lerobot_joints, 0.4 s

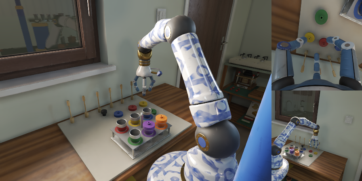R joints 16 33 -6 80 4 68 -101, 551 -179 129, -1 1 -100, 20 98 1, 62, tips 0 -39 147, 33 20 147, -34 19 146. Torso joints 430. Base. Camera -76 410 522, 69 -59 -42, -65 -76 0
{"j1.pos": 16.4, "j2.pos": 33.1, "j3.pos": -5.8, "j4.pos": 79.9, "j5.pos": 4.0, "j6.pos": 67.9, "j7.pos": -101.4, "grip.pos": 43, "thumb_x.pos": 0.0, "thumb_y.pos": -38.7, "thumb_z.pos": 146.6, "index_x.pos": 33.3, "index_y.pos": 19.7, "index_z.pos": 146.8, "middle_x.pos": -33.6, "middle_y.pos": 19.5, "middle_z.pos": 146.4, "t1.pos": 429.8, "forward.pos": 0.0, "left.pos": 0.0, "turn_left.pos": 0.0}

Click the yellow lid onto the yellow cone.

{"j1.pos": 18.2, "j2.pos": 42.9, "j3.pos": -5.6, "j4.pos": 73.7, "j5.pos": 4.9, "j6.pos": 63.9, "j7.pos": -100.8, "grip.pos": 43, "thumb_x.pos": 0.0, "thumb_y.pos": -38.5, "thumb_z.pos": 146.7, "index_x.pos": 33.4, "index_y.pos": 19.9, "index_z.pos": 146.8, "middle_x.pos": -33.4, "middle_y.pos": 19.4, "middle_z.pos": 146.4, "t1.pos": 429.8, "forward.pos": 0.0, "left.pos": 0.0, "turn_left.pos": 0.0}
